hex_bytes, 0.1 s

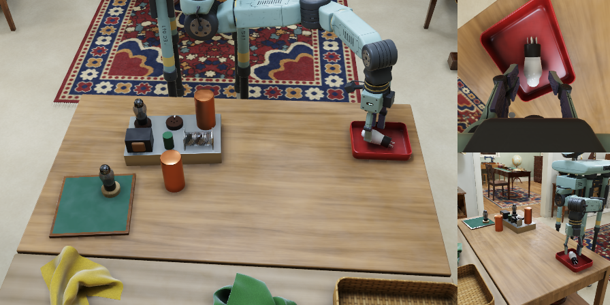R 377 1029 1051, 9 99 -6, -53 0 -85, 56. Base. Camera 1081, -2 73 69, 100 3 0

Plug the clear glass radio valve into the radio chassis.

7958557567FB80181C880800800800
